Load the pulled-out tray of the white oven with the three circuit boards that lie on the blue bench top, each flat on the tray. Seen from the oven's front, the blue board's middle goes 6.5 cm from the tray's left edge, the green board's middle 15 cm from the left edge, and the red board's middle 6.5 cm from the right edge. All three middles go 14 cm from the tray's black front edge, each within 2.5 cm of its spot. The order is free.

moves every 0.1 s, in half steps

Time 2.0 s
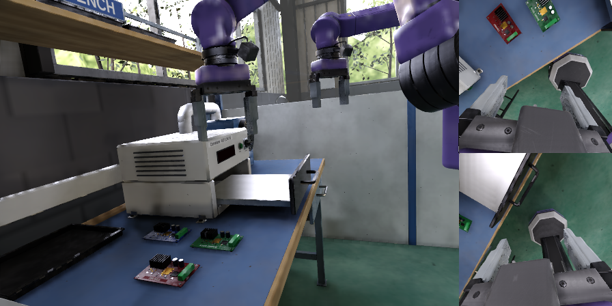C509 R578507463500600500592500538094e660451445 L500515386500600500592500538094e577428377

hold
L494508502501498502500
L486520501501494502500e483506514
L468538502504488505500e470516532
L451556503508480507500e452522539
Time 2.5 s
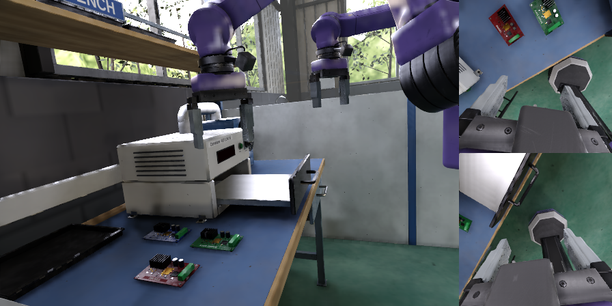C509 R578507463500600500592500538094e660451445 L496520386498600502590501543094e574429380

L440572505510472510500
L435580506512466511500
L437580505512462511500
L441578504513462513500
L446576503511462514500
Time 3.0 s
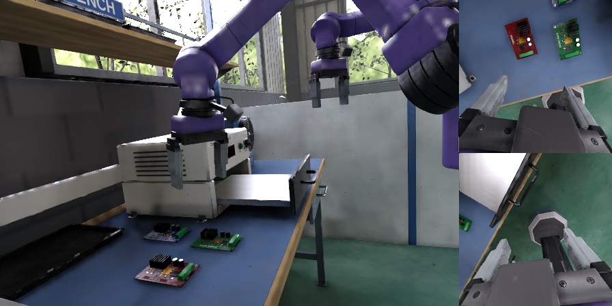C509 R578507463500600500592500538094e660451445 L482538387489599509575503566094e558435385

L450578505511462514500e442532511
L451580503513460513500e441534506
L454584504514460514500e435532493
L457590504514462514500
L461596503513464513500
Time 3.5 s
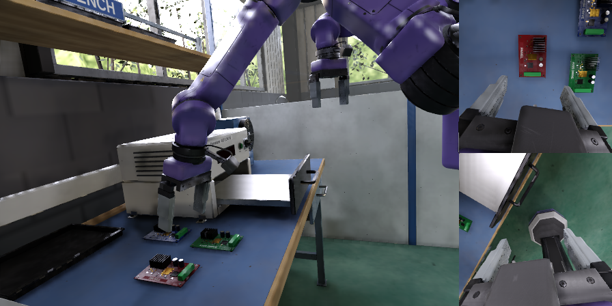C509 R578507463500600500592500538094e660451445 L471558388475596513551502586094e544443385

L470596501509468511500
L478586502508476509500
L488570502505484506500
L496550501
L500530500
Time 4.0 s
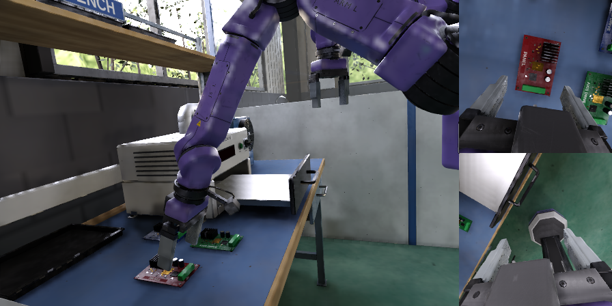C509 R577507463500600500592500538094e660451445 L467574388469594512538500593094e530452379

hold
hold
hold
hold
L500502500
L498514501
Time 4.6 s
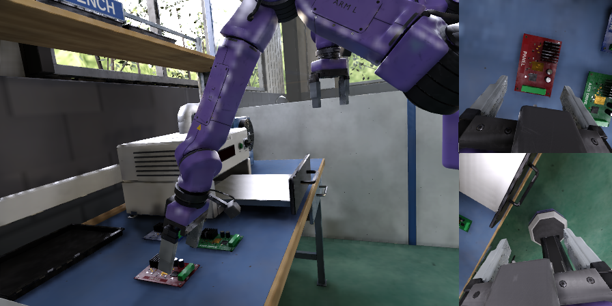C509 R578507463500600500592500538094e660451445 L467576388469594513538500593094e528453378

L497530503
L495540504501500502500
L497544503
L498536501
L500526500
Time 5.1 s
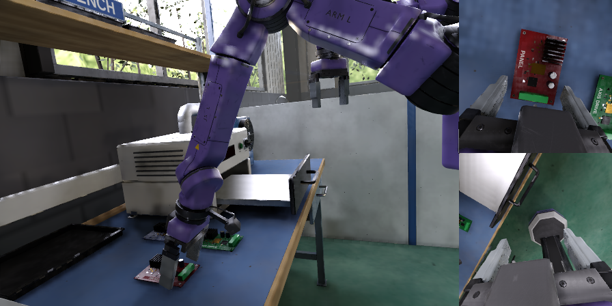C509 R577507463500600500592500538094e660451445 L466584389468594513538500593094e522458373

L501514502
L501504502
hold
L500502500500500500479
hold
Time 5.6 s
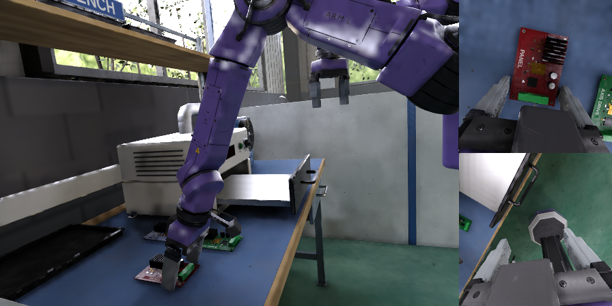C509 R578507463500600500592500538094e660451445 L466586389468594513538500593079e521459372

hold
hold
L500498500
R501500502 L500486500
R503500500 L501466502
R510498500 L506436508500502500500
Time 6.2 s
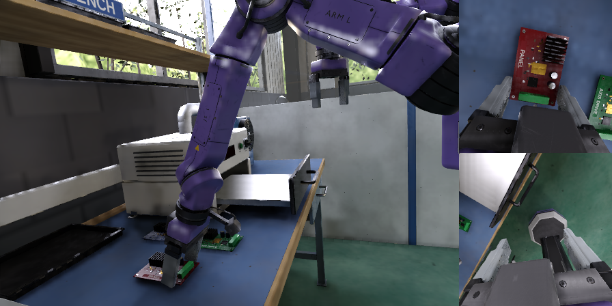C509 R578507463500600500592500538094e660451445 L466584389468594513538500593079e522458373

R516498500 L515412516e569446557
R518500501 L528400531499502498500
R520500502 L543400550498504494500
R521500504 L558418569497504490500
R522500502 L572440580493504485500
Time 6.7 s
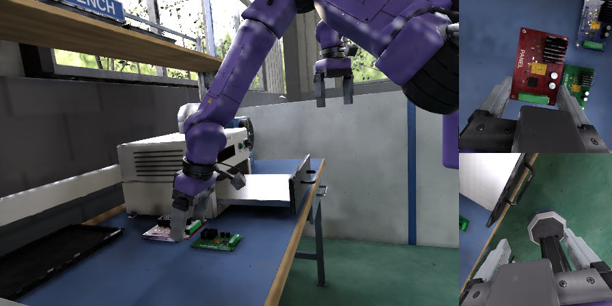C509 R581507463500600500592500538094e664450446 L473563397471595513540499592079e543446389

R526500500 L583464590492504483500
R527500501 L585478596492506483500
R530500502 L585490599494506487500e581514553
R530500502 L583496600495506491500e578518545
R530498502 L582502601499506496500
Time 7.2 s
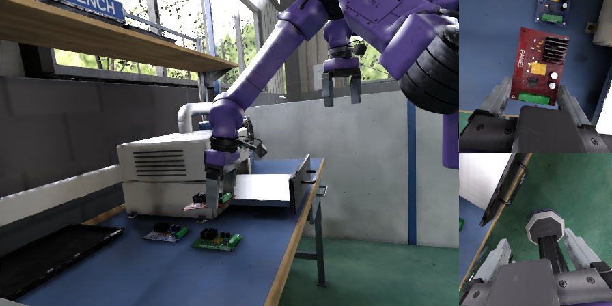C509 R588507464500600500592500538094e670448448 L492557419482598509543500590079e564448404

R530498502 L578502604500506497500e555506520
R531498501 L577500605502506499500e538500508
R531500501 L573500606500506500500e524498501
R530502502 L569500608501506502500e517502502
R528500503 L566500611501506502500e511506507
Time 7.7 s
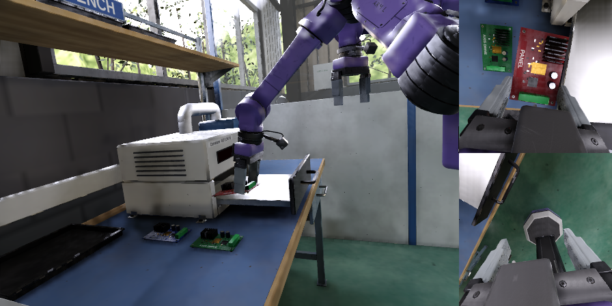C509 R595507464500600500592500538094e677446449 L509558444483598509547501588079e573449407

R525500503 L563498613505506503500e510512512
R525498503 L560498613506506508500e510516515
R524500501 L556498614509506511500e512522518
R521500501 L554500615510506512500e512528521
R517500502 L553500617510506512500e510536525
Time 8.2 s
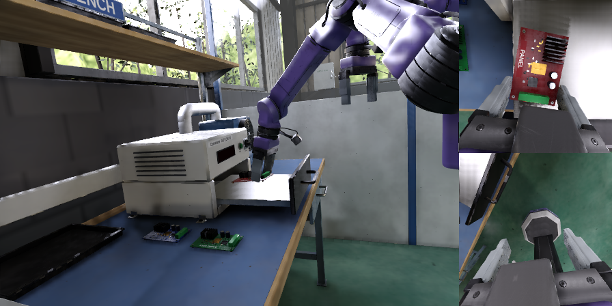C509 R600507465500600500592500538094e683445450 L522558471477596514552500586079e576454411

R514500502 L551500618509506511500e505544529
R510500500 L551502618508506509500e494552533
R507500499 L551506618e481562533
L552512615503504503500e470580537
L547518609501504502500e468598536
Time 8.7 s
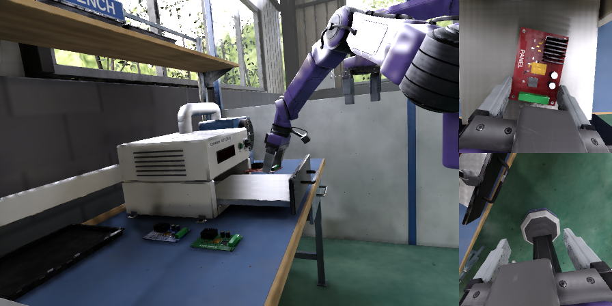C509 R603507465500600500592500538094e685445450 L533558496472594518555500584079e574467419

L538528592e474610531
L528536573503502500500e484614525
L518540545
L509536521
L504522505
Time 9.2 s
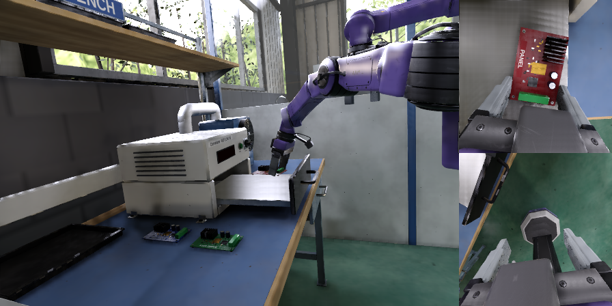C509 R603507465500600500592500538094e685445450 L541566514472594519556500583079e570490424

hold
hold
L500500500
hold
hold
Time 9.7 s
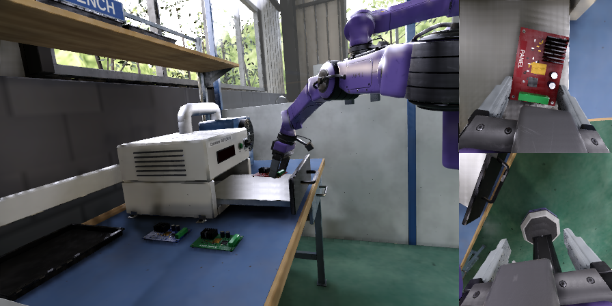C509 R603507465500600500592500538094e685445450 L541568514472594520556500583079e570491424

L497506500
L497514500
L497518500
L498516501500500500510
L498508501500500500506
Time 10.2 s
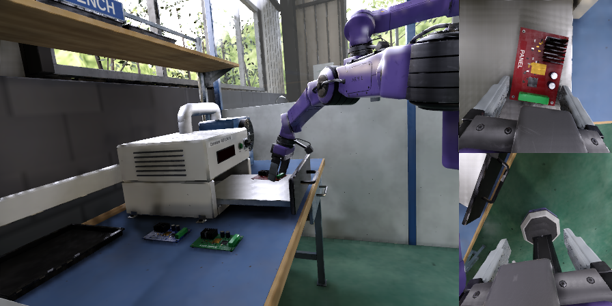C509 R603507465500600500592500538094e685445450 L540571514472594520556500583089e570494424

hold
hold
L503500500
L501486502
L499470498
L493450488
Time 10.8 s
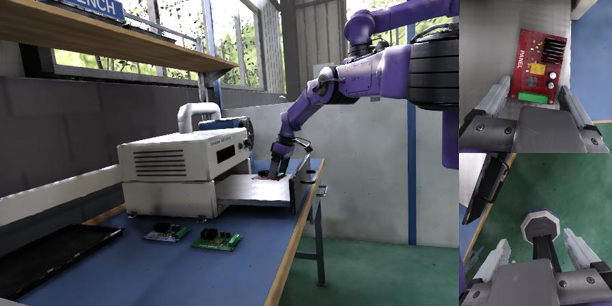C509 R603507465500600500592500538094e685445450 L540569514472594519556500583085e570493424

L485442471499498498500
L468448444497498497500
L452464418495496494509
L441480401495494491500
L437490394495494491500
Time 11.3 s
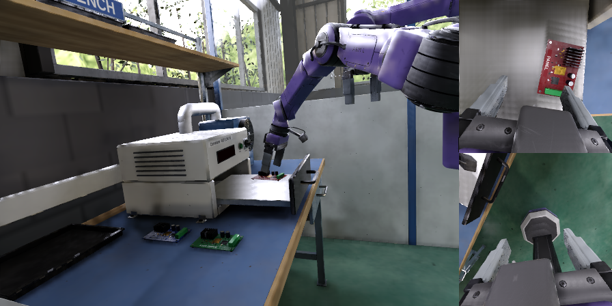C509 R603507465500600500592500538094e685445450 L532559501474595517555499584094e568469419

L436496392494494489500
L436500389492494491500
L438502391491492489500
L436502392491492489500
L436502392493492488500
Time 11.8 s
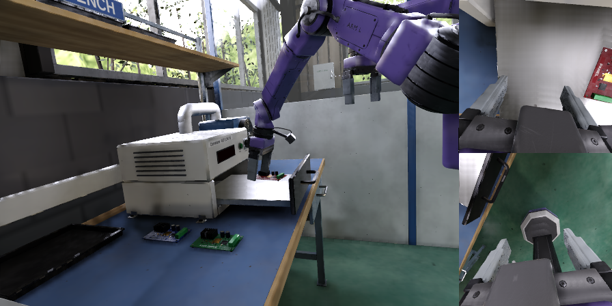C509 R603507465500600500592500538094e685445450 L520558478481597513550499586094e557455408

L435504391493492488500
L436504392493492488500
L436504392493492488500
L436504392491492489500
L439510392491492489500
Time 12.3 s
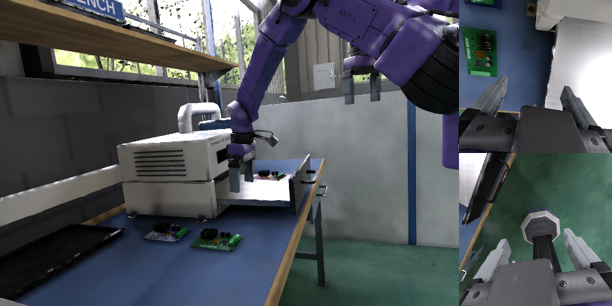C509 R603507465500600500592500538094e685445450 L503559450491599506544499590094e544449394

L440518394492492491500
L440526397495492491500
L443542404495494491500
L449556415494494492500
L463568438495496494500
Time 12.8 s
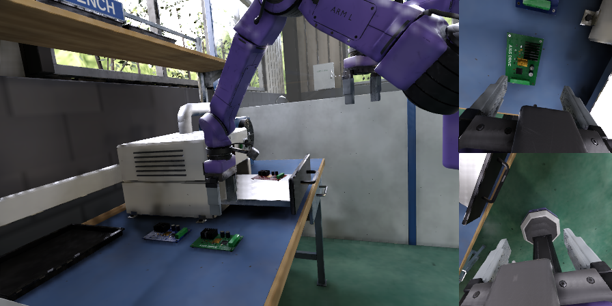C509 R603507465500600500592500538094e685445450 L490567427498600502539499592094e532452384

L476568460
L491556482499498498500
L497540493
L499522498
hold
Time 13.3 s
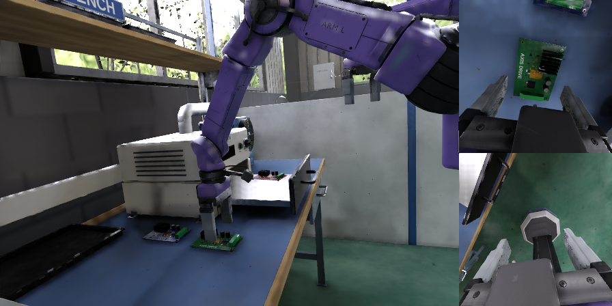C509 R603507465500600500592500538094e685445450 L487579421500600500538500593094e527459384

hold
hold
L503510500
L504522499500502500500
L504532499
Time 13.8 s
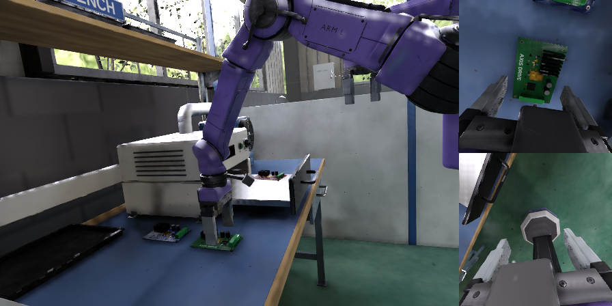C509 R603507465500600500592500538094e685445450 L487582421500600500538500592094e526461385

L503532500
L501528502
L500520500
L500512500
hold
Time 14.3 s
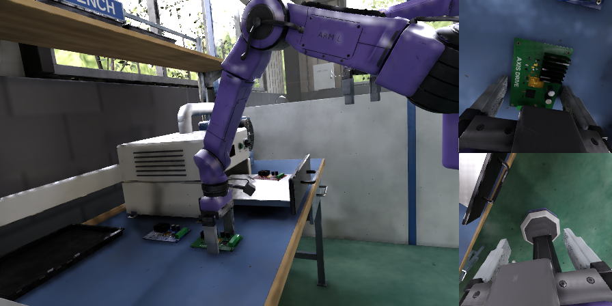C509 R603507465500600500592500538094e685445450 L488587421500600500539500592094e525465387

hold
L500498500500500500479
hold
hold
hold
L502496499
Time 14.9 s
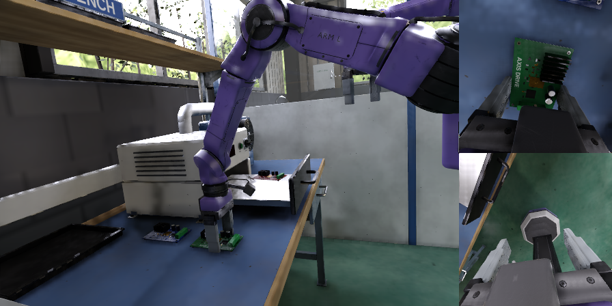C509 R602507465500600500592500538094e685445450 L488587421500600500539500592079e525465387

L502484499e501488492
L501464502e506476485
L504438505500502500500e516458482
L510416512e526446481
L523402528498506501500e538440487
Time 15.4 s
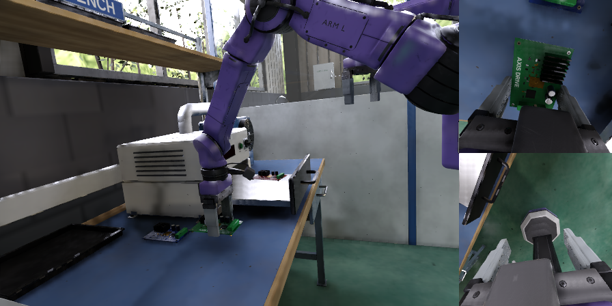C509 R602507465500600500592500538094e685445450 L489575423500600500539500592079e527458384

L536402545498506501500
L554420567500508500500
L565444584500508500500
L574470595499508498500
L575488599499508498500
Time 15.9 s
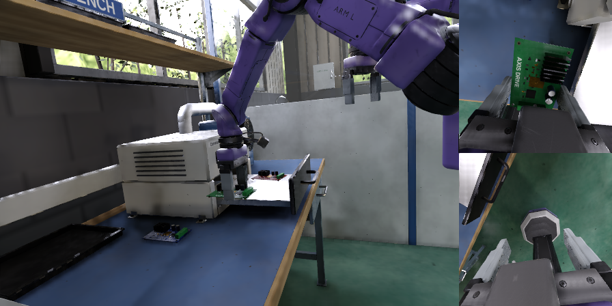C509 R603507465500600500592500538094e685445450 L502560440500600499545501589079e538449388

L574498602502510499500
L571502604502510499500
L568500607502508499500
L562500609500508500500
L556498611501508502500
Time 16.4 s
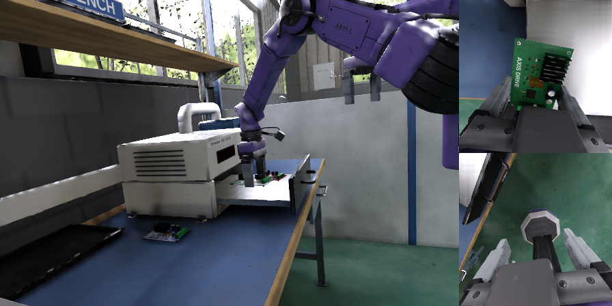C509 R603507465500600500592500538094e685445450 L517560465500600499551501586079e546456402

L550498613503508500500
L544502616503508500500
L538510611502508499500
L531524593
L524534571501504502500
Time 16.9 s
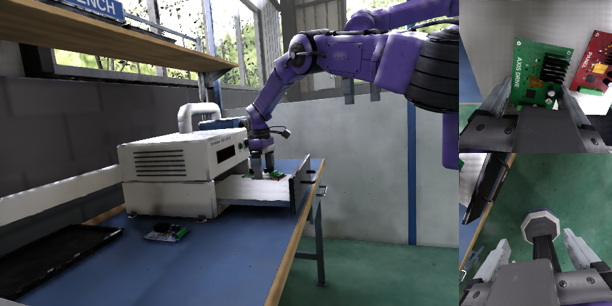C509 R603507465500600500592500538094e685445450 L527563490501600499556500583079e552474416

L513538541
L504534520
L499522506
hold
hold
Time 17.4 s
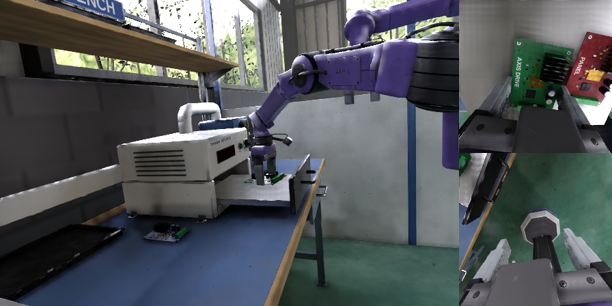C509 R602507465500600500592500538094e685445450 L528569494500600500557500582079e554485419

hold
L499506498502498499500
L497514500
L499518498
L500516500500500500510
L500508500500500500506
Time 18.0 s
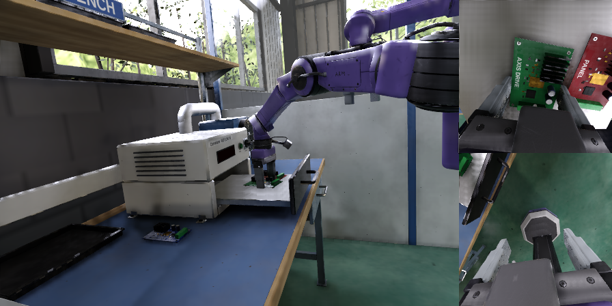C509 R602507465500600500592500538094e685445450 L528571494500600500556500583079e553487419

hold
hold
L500498500
L500484500
L499464498
